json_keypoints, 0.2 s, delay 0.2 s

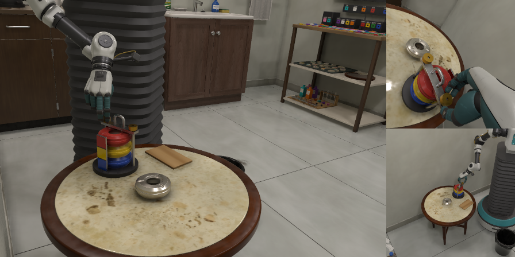R 136 -474 657, -1 0 -100, 30 -95 0, 28, tips 15 25 125, 23 68 126, 6 67 125, -10 41 61, -22 39 55. Base. Camera 582 -1371 1030, -17 91 -38, 98 21 6
{"arm": {"points": [136.7, -473.8, 777.0, 128.8, -451.5, 657.0, 143.2, -496.8, 657.0], "thumb": [15.1, 25.2, 124.5], "index": [23.4, 68.0, 125.5], "middle": [6.2, 67.4, 125.4], "ring": [-9.9, 40.8, 60.8], "little": [-21.6, 39.4, 55.3]}, "base": [0.0, 0.0, 0.000]}

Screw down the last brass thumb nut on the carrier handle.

{"arm": {"points": [137.1, -473.7, 776.6, 128.9, -451.0, 656.6, 145.4, -496.1, 656.6], "thumb": [15.0, 25.4, 124.5], "index": [23.3, 67.7, 125.6], "middle": [6.1, 67.5, 125.5], "ring": [-9.9, 39.9, 65.3], "little": [-21.5, 38.9, 59.6]}, "base": [0.1, 0.0, 0.000]}
